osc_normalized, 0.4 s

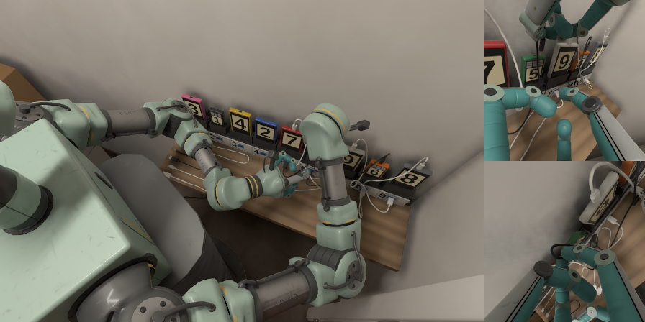R 600 -94 1024, 46 19 -87, -78 -38 -50, 13, tips 0 28 99, 8 1 141, -7 1 141. L 508 -122 977, 91 -33 -26, -3 -68 74, 10, tips 0 0 147, 16 -10 108, -17 -10 109. Base. Camera 169 -295 1705, 28 39 -88, 75 -66 -5

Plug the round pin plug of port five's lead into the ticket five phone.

[0.079, 0.043, -0.038, -0.005, -0.018, 0.000, 1.00, 0.000, 0.000, 0.000, 0.000, 0.000, 0.000, 0.000, 0.000, 0.000, -0.100, 0.255, 0.015, -0.030, 0.081, 0.064, 0.86, 0.000, 0.000, 0.000, 0.000, 0.000, 0.000, 0.000, 0.000, 0.000, 0.000, 0.000, 0.000]
